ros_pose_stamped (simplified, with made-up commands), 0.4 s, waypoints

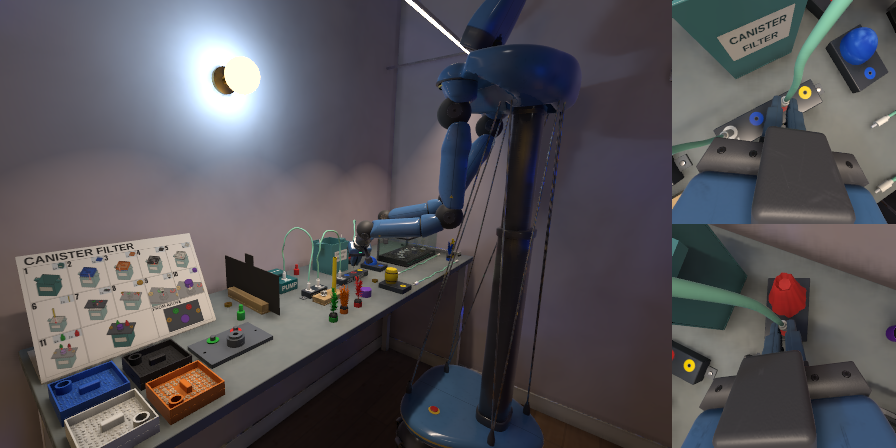R 605 39 876, 52 33 -78, 54 -84 0, 10. L 465 247 878, 50 -37 -78, -60 -80 0, 10. Base. Camera -373 1388 1294, 63 -76 -17, -76 -64 3
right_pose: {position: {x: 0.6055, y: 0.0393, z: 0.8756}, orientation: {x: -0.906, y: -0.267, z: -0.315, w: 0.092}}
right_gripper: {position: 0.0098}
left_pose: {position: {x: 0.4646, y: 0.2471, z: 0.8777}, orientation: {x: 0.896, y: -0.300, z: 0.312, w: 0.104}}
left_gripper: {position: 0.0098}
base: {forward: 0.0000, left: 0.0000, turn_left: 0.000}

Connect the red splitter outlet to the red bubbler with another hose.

right_pose: {position: {x: 0.6047, y: 0.0392, z: 0.8727}, orientation: {x: -0.906, y: -0.268, z: -0.314, w: 0.092}}
right_gripper: {position: 0.0004}
left_pose: {position: {x: 0.4644, y: 0.2476, z: 0.8748}, orientation: {x: 0.896, y: -0.302, z: 0.310, w: 0.103}}
left_gripper: {position: 0.0001}
base: {forward: 0.0000, left: 0.0002, turn_left: 0.000}
